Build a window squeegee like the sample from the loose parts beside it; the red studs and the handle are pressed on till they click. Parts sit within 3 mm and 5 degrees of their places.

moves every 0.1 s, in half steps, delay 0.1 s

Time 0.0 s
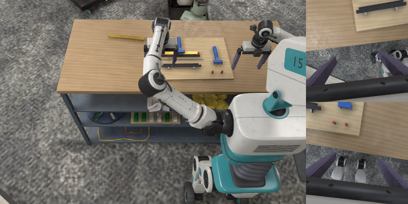C557 R630752472500600500600500502128e697710451 L513743466500600500600500503128e503681391

hold
B500500502
B500500508
B500500517
B500500525
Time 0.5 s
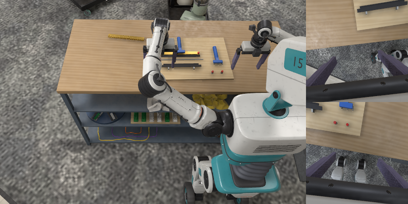C557 R628753472500600500600500504128e696710452 L512743464500600500600500504128e503681390

L499500499 B500500532
R499500499 L499500499 B500500540
B500500547
R497500500 L499500499 B500500554
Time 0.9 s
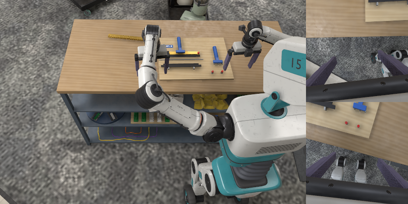C557 R616753471500600500599500515128e687710458 L501743450500600500599500515128e500681378

L499500499 B500500559
B500500564
B500500569
B500500574
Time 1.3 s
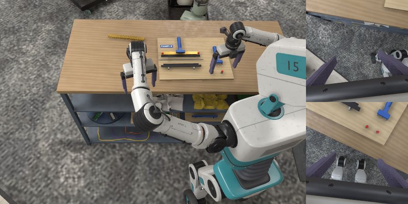C557 R595753468500600500594500533128e668710468 L486743425500600500594500534128e499682355

L500500497 B500500577
B500500578
B500500580
B500500581
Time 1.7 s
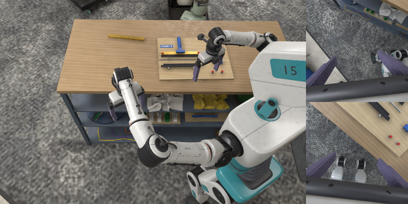C557 R570753457500600500584500555128e642710475 L475743390500600500583500555128e504682325

B500500580
L500500500 B500500579
B500500578
B500500575
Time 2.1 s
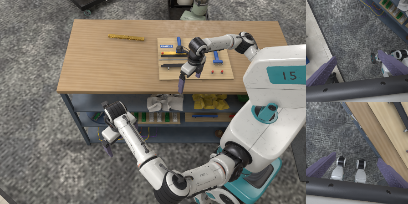C557 R548753441500600500567500574128e614710476 L473743352500600500567500574128e517682296

B500500571
B500500567
B500500562
B500500557
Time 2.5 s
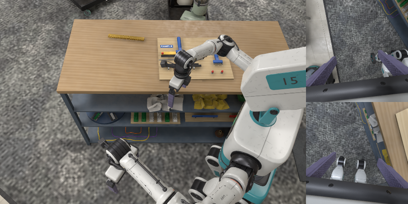C557 R533753422500600500550500587128e588710470 L478743319500600500550500587128e534682274

L499500501 B500500551
B500500544
L500500503 B500500536
B500500529
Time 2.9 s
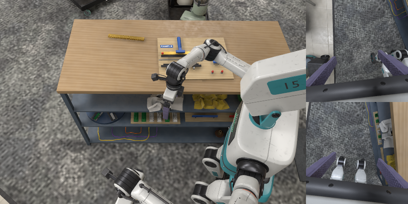C557 R525753408500600500536500593128e572710463 L486743298500600500536500593128e549682261

R501500501 B500500521
B500500513
R500500503 L499500501
B505500501
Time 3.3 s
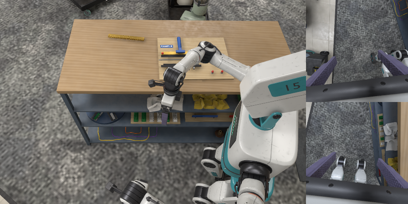C557 R523752402500600500531500595128e565710459 L490743290500600500531500595128e557682256

B514500500
B525500500
L496502502 B535500500
B543500500
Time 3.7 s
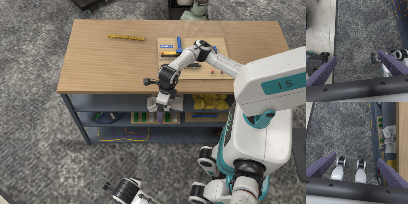C557 R516752405500600500531500595128e559710461 L483743293500600500531500595128e551681258

B550500500
B556500500
B561500500
B564500499
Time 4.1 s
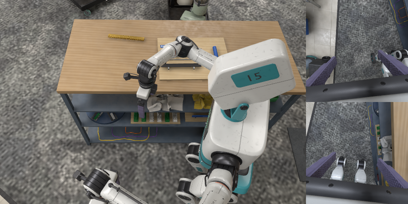C557 R493752412500600500531500595128e539710468 L461743300500600500531500595128e530681265

B565500499
B566500500
B565500500
B562500500
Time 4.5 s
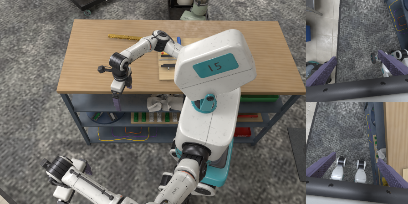C557 R465752421500600500531500595128e511710477 L432743309500600500531500595128e502681274

B557500500
B551500500
B544500500
B537500500
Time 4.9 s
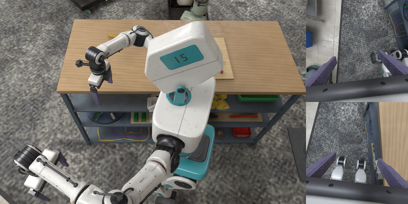C557 R442753429500600500531500595128e486710485 L409743317500600500531500595128e478681282

B528500500
B518500500
B507500500
B501500497
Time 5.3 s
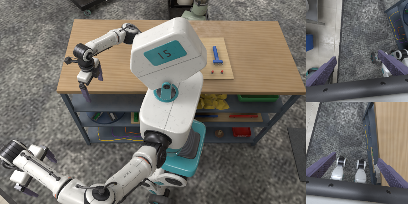C557 R431753433500600500531500595128e474710489 L398743321500600500531500595128e465681286

B499500493
B500500487
B501500481
B501500475
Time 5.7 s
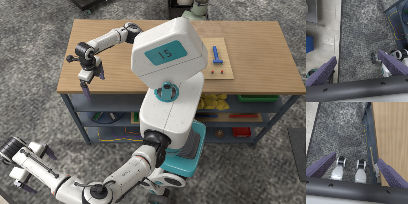C557 R433752435500600500534500594128e476710490 L397743324500600500534500594128e463681287

B500500469
R501500501 L500500503 B500500463
B500500458
B500500454
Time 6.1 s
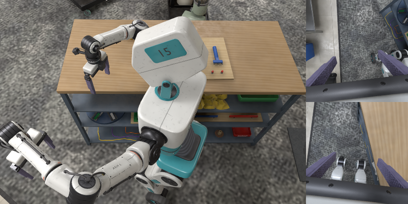C557 R438752445500600500543500590128e486710495 L390743339500600500543500590128e453681295

B500500449
B500500444
B500500440
R501500501 B500500436
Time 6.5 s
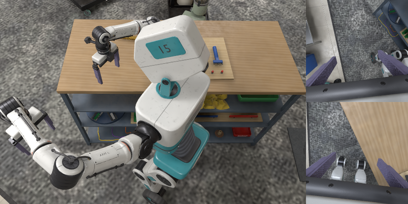C557 R448753461500600500558500582128e503711502 L384743363500600500557500582128e439681309

L499500501 B500500432
B500500428
B500500426
B500500424
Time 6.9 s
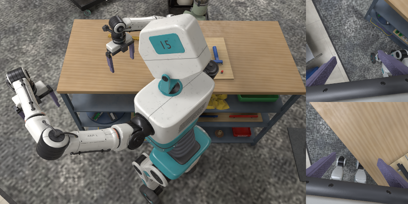C557 R465753477500600500574500568128e527711506 L381743396500600500574500568128e424681331

B500500421
B500500419
B500500418
B500500418
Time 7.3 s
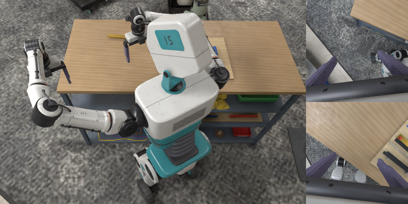C557 R489753492500600500588500547128e555711504 L387743434500600500588500548128e413681359

B500500417
B500500417
B500500417
B500500418
